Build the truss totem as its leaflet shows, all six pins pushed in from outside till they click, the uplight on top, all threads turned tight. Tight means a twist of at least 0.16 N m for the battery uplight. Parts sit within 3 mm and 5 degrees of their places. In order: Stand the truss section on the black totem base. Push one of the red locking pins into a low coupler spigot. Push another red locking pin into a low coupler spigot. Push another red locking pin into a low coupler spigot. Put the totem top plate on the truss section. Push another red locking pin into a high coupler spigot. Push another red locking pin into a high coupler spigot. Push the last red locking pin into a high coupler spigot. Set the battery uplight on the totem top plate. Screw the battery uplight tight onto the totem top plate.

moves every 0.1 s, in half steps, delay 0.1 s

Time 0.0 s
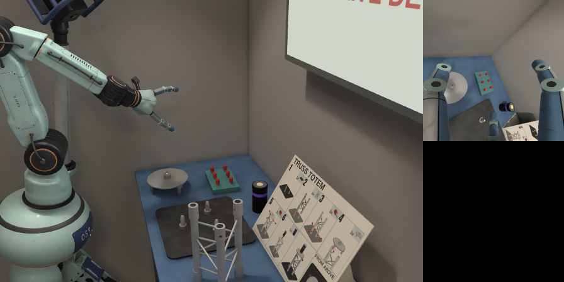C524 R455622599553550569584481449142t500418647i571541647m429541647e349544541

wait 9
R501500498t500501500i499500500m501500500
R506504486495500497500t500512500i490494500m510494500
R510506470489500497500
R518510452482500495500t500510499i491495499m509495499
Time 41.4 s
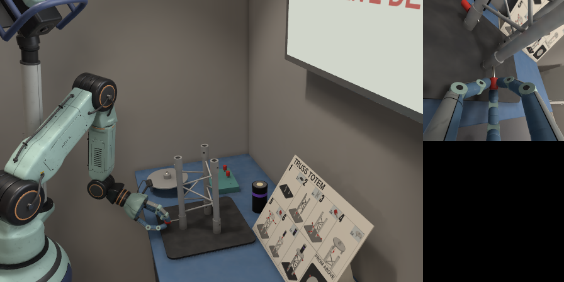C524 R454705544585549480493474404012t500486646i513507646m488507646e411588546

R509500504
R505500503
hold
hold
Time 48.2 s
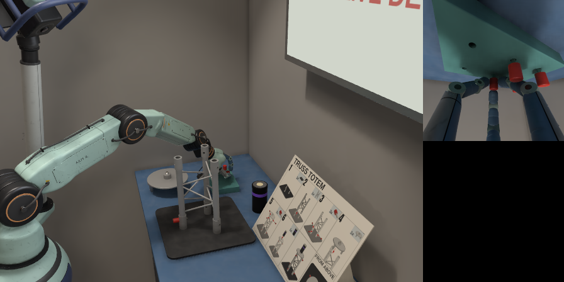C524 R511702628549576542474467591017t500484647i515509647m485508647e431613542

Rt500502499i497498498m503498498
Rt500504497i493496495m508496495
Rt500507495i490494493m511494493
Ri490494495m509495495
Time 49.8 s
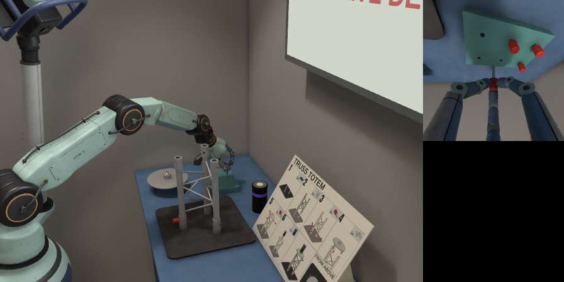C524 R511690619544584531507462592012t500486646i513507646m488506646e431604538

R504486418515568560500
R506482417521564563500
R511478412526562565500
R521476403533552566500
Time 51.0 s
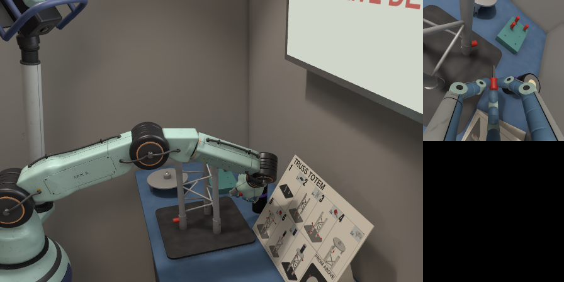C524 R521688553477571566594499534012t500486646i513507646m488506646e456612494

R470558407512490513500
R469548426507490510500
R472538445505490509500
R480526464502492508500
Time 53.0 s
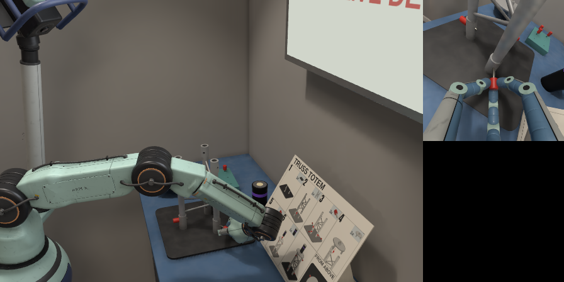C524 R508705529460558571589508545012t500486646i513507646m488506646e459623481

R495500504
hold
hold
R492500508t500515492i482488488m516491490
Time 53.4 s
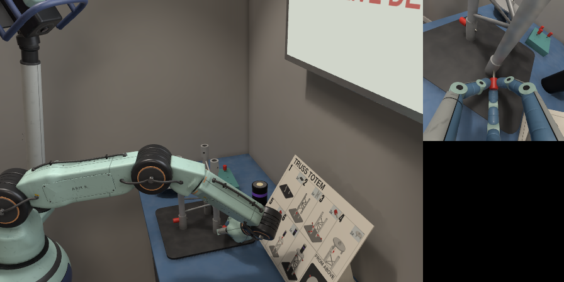C524 R507705530460558571589508544012t500486646i513507646m488506646e459621481

R485500514t500519489i477485483m522487485
R482500517t500520488i476484482m523487484
R482500517
R483500519m524486484
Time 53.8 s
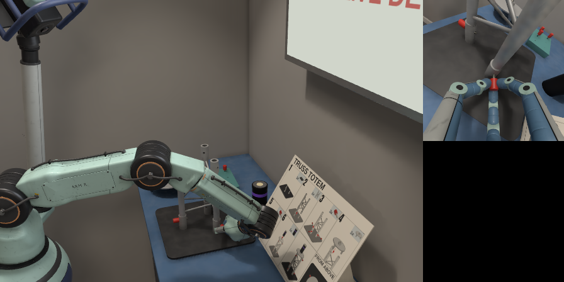C524 R505705532460558571589508544011t500487645i512508646m488507646e459619482

R484500517
R489500511
R492500508
hold
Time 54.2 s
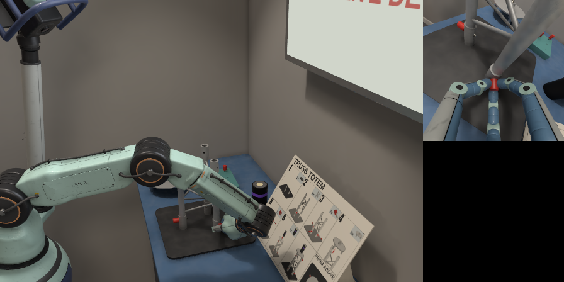C524 R503705534460558571589508544011t500487645i512508645m488507646e458617483

hold
R497500503t500510496i488490493m513492493
R500500500t500499500i500499500m501500500
Rt500498500i502501500m498501500
R500500500t500496500i503502500m497502500
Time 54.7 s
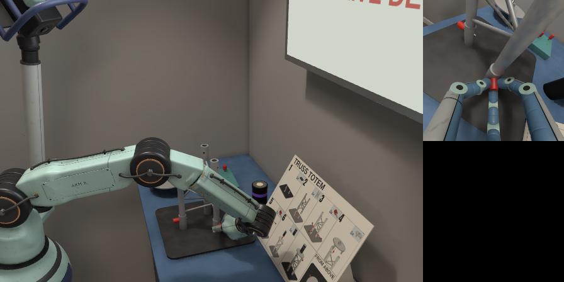C524 R503705533460558571589508544013t500486646i512509646m487507646e458617483

R510496491
R523488479t500500499i500500499m501500500
R537476475499502498500t500489500i510505500m489506500
R545464481496502495500t500487501i511505501m489507500
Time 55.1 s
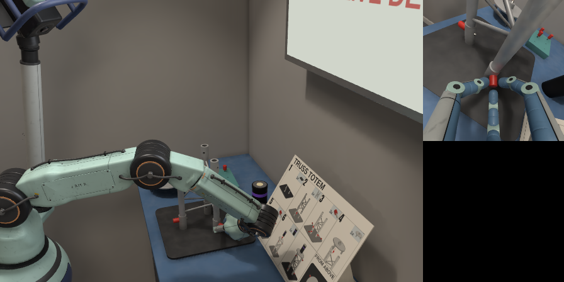C524 R506703531460558571589508545019t500483645i515510646m485509646e459619482

R550444507493502490500i510505501m490506500
R552428537489504484500t500495501i506502501
R546422568488504480500t500498500i503501500
R537426587488504480500
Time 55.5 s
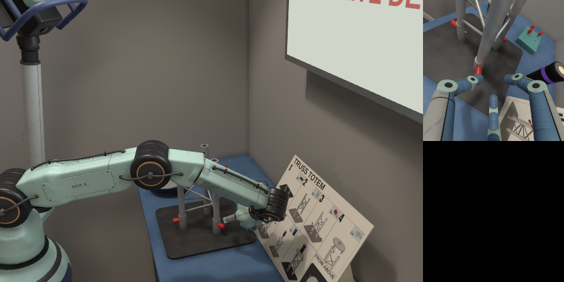C524 R516692533465564568590504543043t500471646i525515647m474515647e458618483

R523432599488502480500t500499500
R512438609488500478500
R499446615490496478500
R488454615492494479500
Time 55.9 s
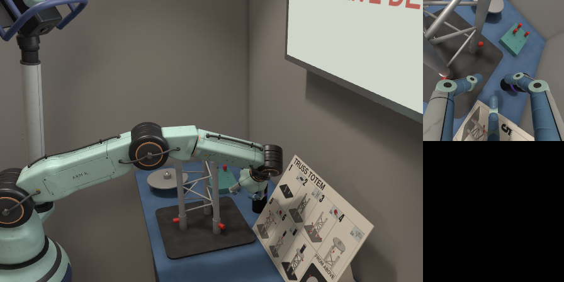C524 R522677553477575562591494542045t500469646i527516646m473515647e455609495

R478464616492490479500
R468472617490486478500
R455480614490482478500
R444488611492478477500
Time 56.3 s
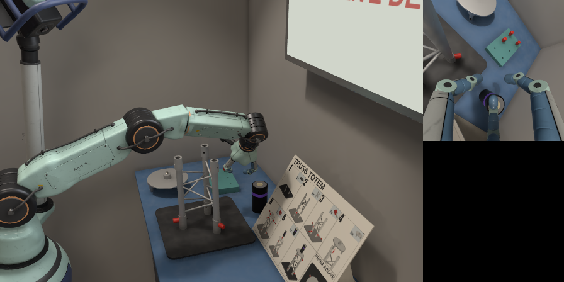C524 R518669578484582555585483549045t500469646i527516646m473515647e449605510

R434500606490474478500
R428508599487470477500
R417516591487462477500
R408522581485456477500
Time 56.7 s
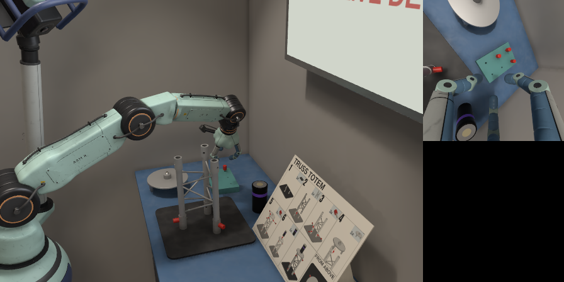C524 R504669601489588546570474566045t500469646i527516646m473515647e441601523

R401528571483452476500
R396534560481446476500
R392538544480440479500
R391542534480434479500
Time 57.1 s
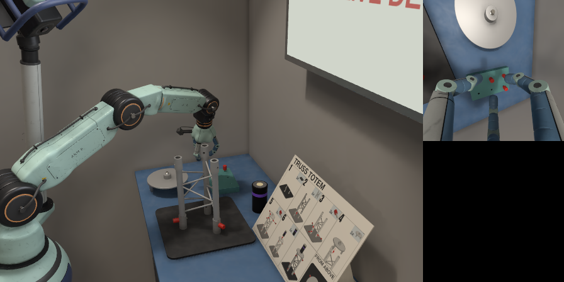C524 R483675617491595531537474589045t500469646i527516646m473515647e431598535

R394542521478432481500
R398540507477434484500
R415534499480442487500
R436524495485454492500
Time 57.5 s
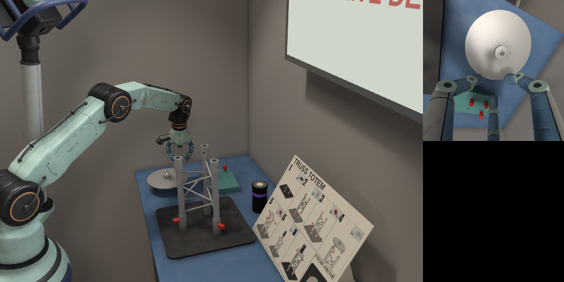C524 R461684621495599511486488598045t500469646i527516646m473515647e420595544

R459516493488468495500
R476512494493480496500
R486508495496488499500
R491504496498492501500
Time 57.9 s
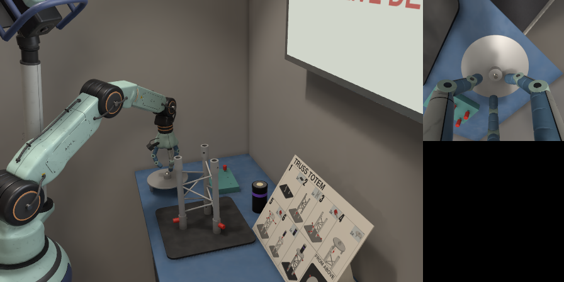C524 R450689620499600502460498592045t500469646i527516646m473515647e414593547

hold
R498500501
hold
hold
hold
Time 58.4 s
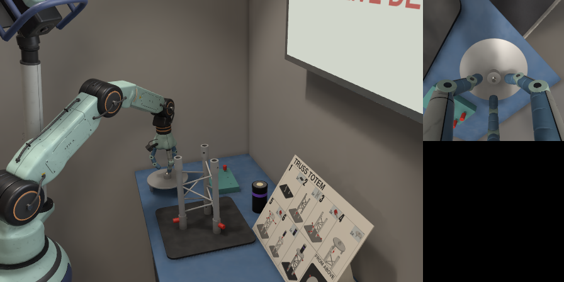C524 R449689620499600501457499590045t500469646i527516646m473515647e414593547

R499514502
R499528504
R499538502
R500536500
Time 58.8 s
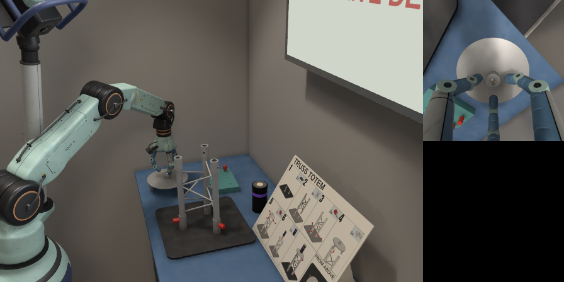C524 R449693620499600501457499590045t500469646i527516646m473515647e414595548

R500528500
R500518500
hold
hold
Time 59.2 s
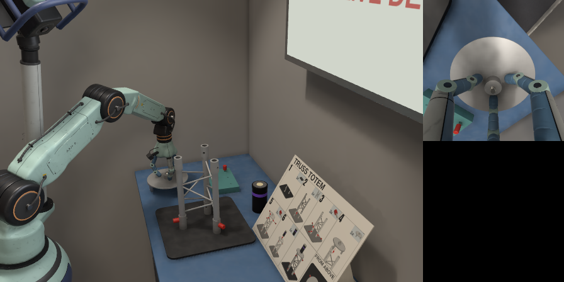C524 R449698620499600501457499590045t500469646i527516646m473515647e415598549

Rt500505500i496498500m504498500
hold
Rt500505500i496498500m504497500
Rt500505500i496497500m504497500
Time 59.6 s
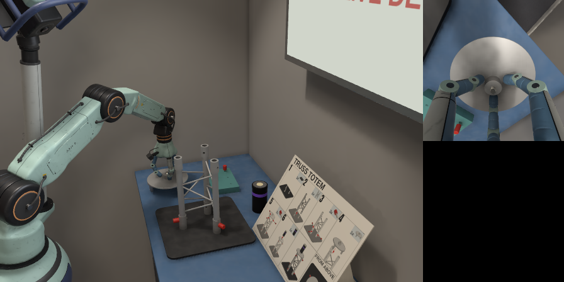C524 R449698620499600501457499590038t500474646i524514646m476514647e415598549

Rt500505500i496497500m504497500
Rt500505500i496497500m504498500
Rt500499500i496498500m505498500
Rt500499500i496498500m501500500
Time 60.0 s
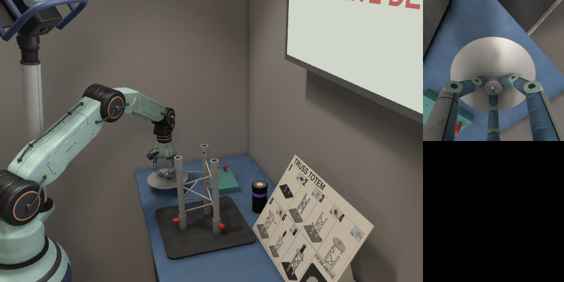C524 R449698620499600501457499590029t500477647i519511647m480511647e415598549

Rt500506498i494497498m506496497
Rt500515494i485491491m516491491
Rt500521491i477487486m524487486
Rt500519491
R500500500t500516492i482489489m520489489
Rt500515493i483489490m519489490
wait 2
R500482500
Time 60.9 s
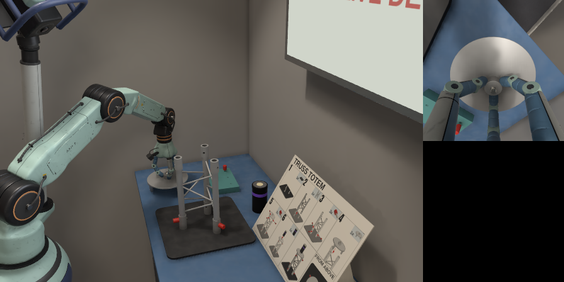C524 R449698620499600501457499590025t500479646i517510646m482511646e415598549

R500464500
R504448499t500516493i481489489m520488489
R509438493498504501500t500518491i479488487m523487486
R520420484499510498500t500520490i476486485m525485484
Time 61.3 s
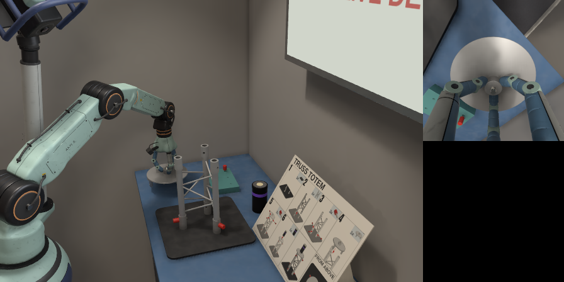C524 R449691620499600501457499590025t500479646i517510646m482511646e414595548

R531410471500516500500t500521489i475485484m526485483
R538398458500520500500
R542392451500522500500
R542388449500522500500
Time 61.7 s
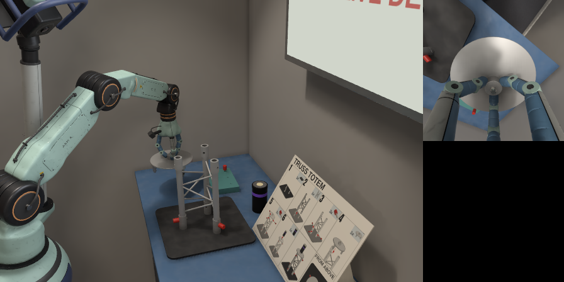C524 R456671613500600501469499595025t500480646i517510646m482511646e415586541

R539386446498522501500
R534388445498520501500
R534386443498518501500
R531388446500518500500
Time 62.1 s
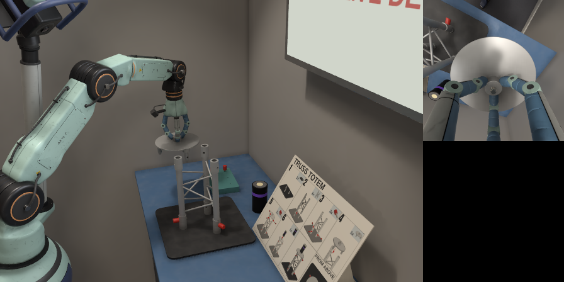C524 R465647601500600501484499599025t500480646i517510646m482511646e415576531

R527396449500520500500
R521414457498522499500
R518434466498520499500
R512456476500514500500
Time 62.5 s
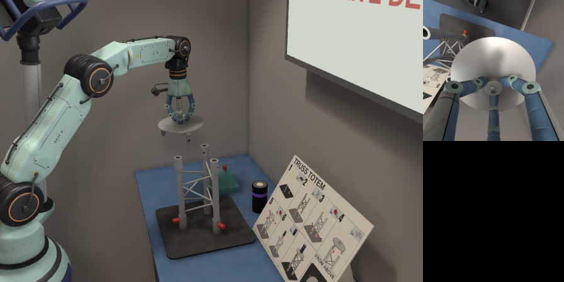C524 R470626590500600501500499600025t500480646i517510646m482511646e415570523

R508472483500510500500
R503482489500508500500
R500488494
R501494498498502501500
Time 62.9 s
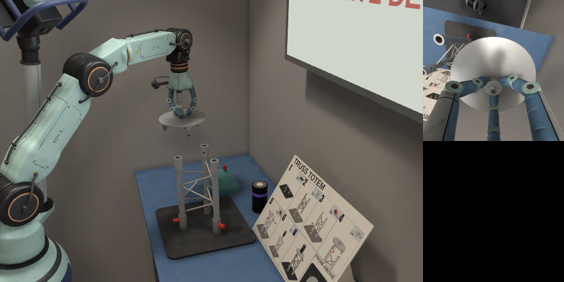C524 R472621587500600501507499600025t500480646i517510646m482511646e415569521

hold
R500498500500500500500
Ri475486484m525485484
hold
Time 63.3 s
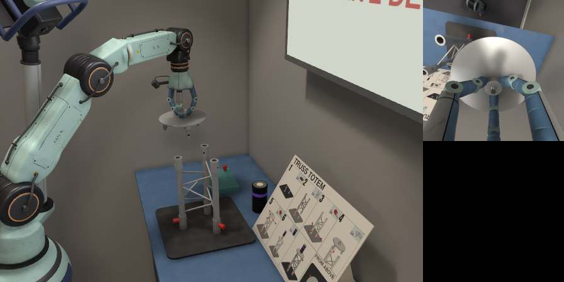C524 R472621587500600500508500600025t500480646i517510646m482511646e415569521

hold
R505502486500494500500
R512506468500488500500
R520506447500478500500
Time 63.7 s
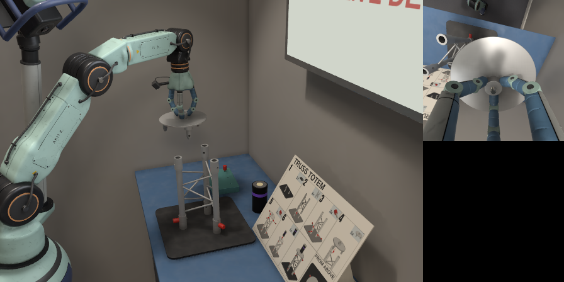C524 R472622585500600500505500600025t500480646i517511646m482511646e415568520

R526504430500470500500
R529504419502466499500
R532506414502464499500
R533506416500466500500
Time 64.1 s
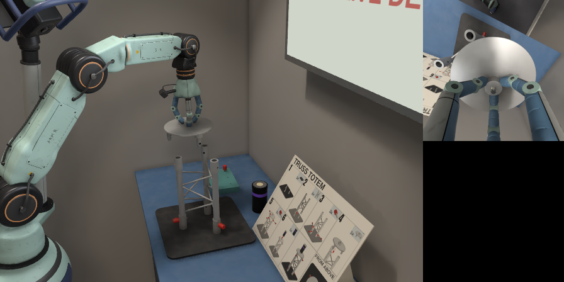C524 R478623570500600501482499598025t500480646i517511646m482511646e415563511

R531504423498468501500
R524504437500472500500
R518506453500480500500
R511510472500488500500
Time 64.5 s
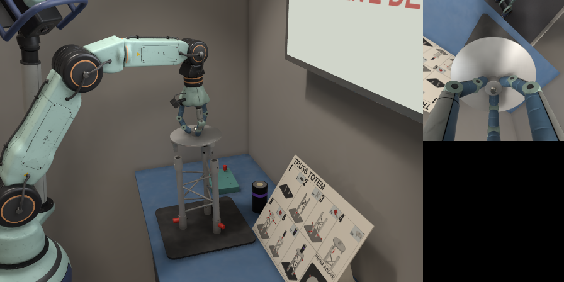C524 R485625554499600501460498592025t500480646i517511646m482511646e415560503

R503514489
R499516498
R500516500498500499500
R500520500
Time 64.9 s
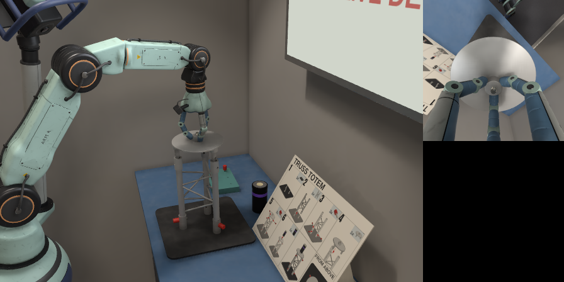C524 R486629552500600501457499590025t500480646i517511646m482511646e415559501

R498522501
R498522501
R500522500
R499518498
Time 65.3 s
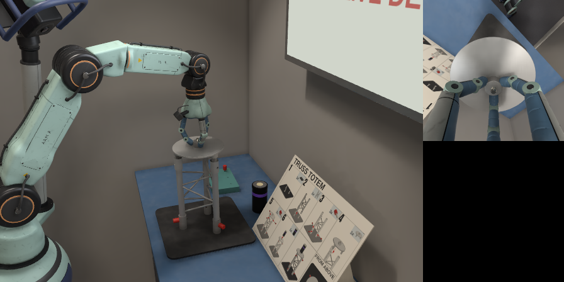C524 R486634552500600500457500590025t500480646i517511646m482511646e415560501

R500512500
R498504501
hold
hold
R500502500t500516492i480490489m520489489
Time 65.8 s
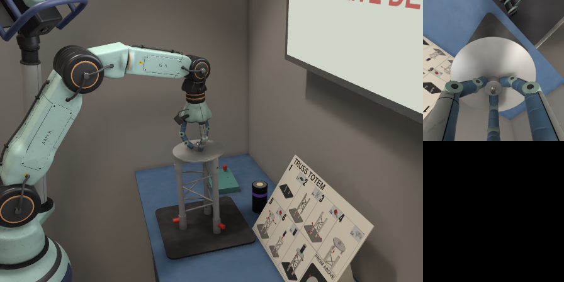C524 R486637552500600501457500590025t500480646i517511646m482511646e416560502

Rt500506498i493496497m507496497
Rt500499500i501500500m499500500
Rt500497500i503501500m498501500
Rt500495500i504502500m496502500
Rt500493500i506504500m494503500
Ri505503500
Rt500497500m497501500
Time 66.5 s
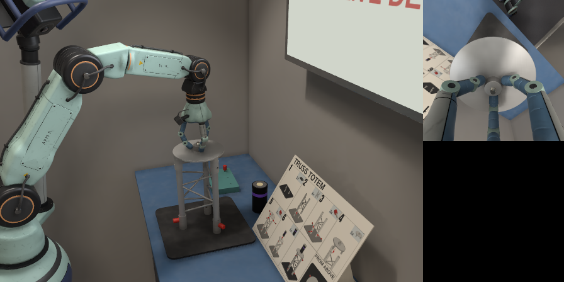C524 R486637552500600501457500590036t500474646i522513646m477513646e416560502

R500496500
R500482500
R500468500t500505500i497497500m504498500
R499462502
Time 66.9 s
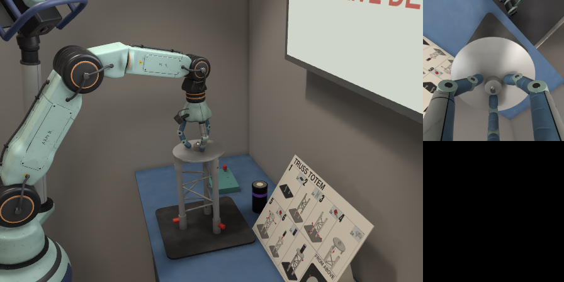C524 R486635552500600501457499590042t500471646i525515646m475514646e416560501

R500462508501500498500t500505500i497498500m504498500
R507472531501500489500t500501500m501499500
R511484555501502481500t500505498i493496497m507496497
R513500586501506475500t500502500i498499500m502499500
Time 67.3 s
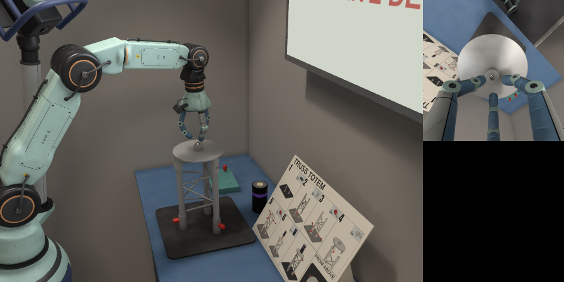C524 R486628555503600501457500590033t500476646i522512646m478512646e414559502

R516514603504510470500t500506498i493496497m508496497
R515532612508512469500t500511496i487493494m514492494
R513544613511514472500t500501500i498499500m502499500
R512558609513516473500t500494502i506503503m494504503
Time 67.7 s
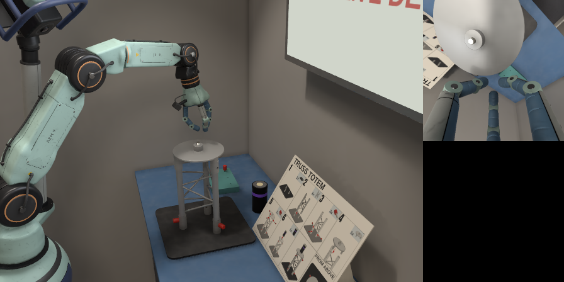C524 R490630575524597503464506593016t500483644i514508643m487508643e414563512

R514572604514516475500t500492503
R512584594515516479500i505503503
R511594584517518481500
R512602572519518484500
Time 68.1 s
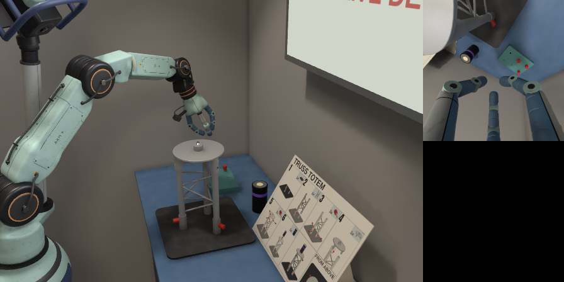C524 R493644598540591507476503597027t500478646i519511646m482511646e416572525

R513610563519516486500
R514614552520514488500
R515620546522514490500
R513614540525510491500
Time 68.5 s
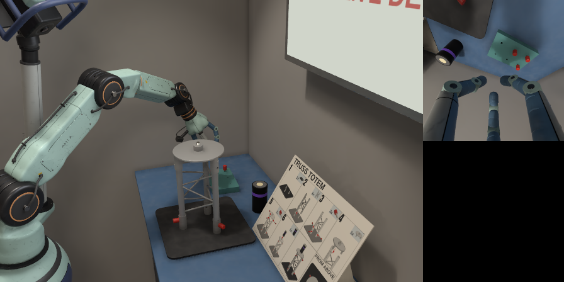C524 R496667612550586514488491599028t500477646i519511647m481511646e419584536

R508606537525504491500
R503586532521500494500
R497562528518496497500
R495542520514494498500
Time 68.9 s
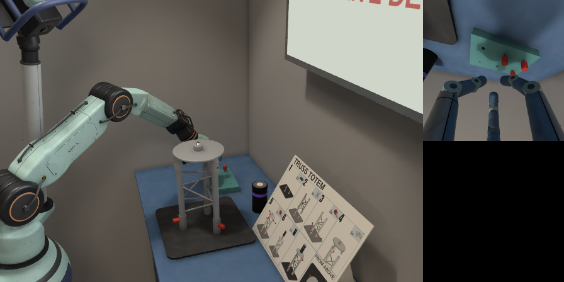C524 R498688621555580525492476597028t500477646i519511647m481511646e423596542

R496526516510494499500
R496516509506496500500
R498508507504498499500
hold
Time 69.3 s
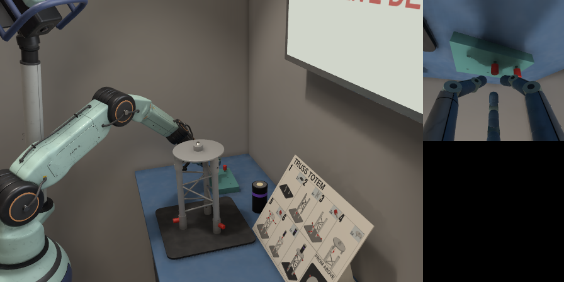C524 R497695625555577533488469594028t500477646i519511647m481511646e424599543

hold
R500500500
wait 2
R500512500
R499524498
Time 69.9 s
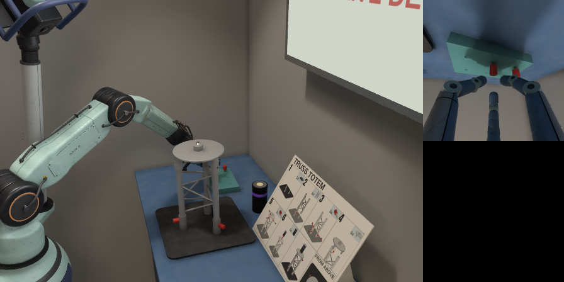C524 R497695625555577533487468594028t500477646i519511647m481511646e424599543

R500528500
R500526500
R500520500
R502514499
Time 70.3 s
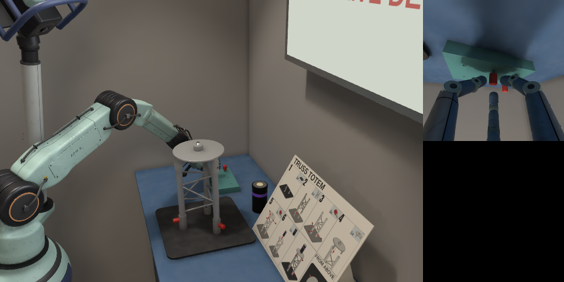C524 R497701625555577533487468594028t500477646i519511647m481511646e424603544

hold
hold
Rt500504500i495497499m503498500
hold
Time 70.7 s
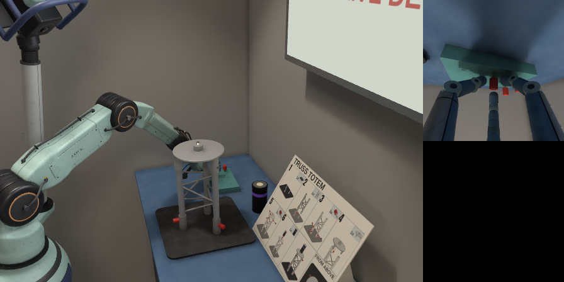C524 R497703625555577533488468594028t500477646i519511647m481511646e425604544

Rt500504500i495497500m503497500
Rt500504500i496498500m504497500
Rt500504500i496498500
Rt500504500i496497500m504498500
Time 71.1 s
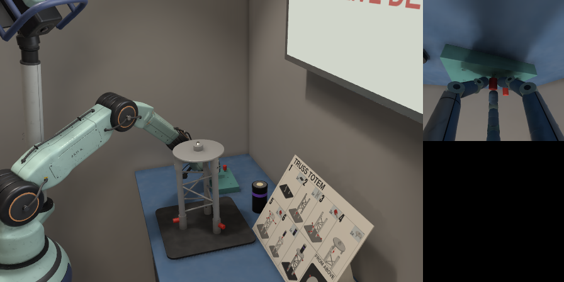C524 R497703625555577533487468594018t500482646i514508647m485509646e425604544

Rt500499500i500499500m502499500
Rt500503499i496497498m504498498
Rt500506497i492495495m508496496
Rt500508496i490494494m509495495
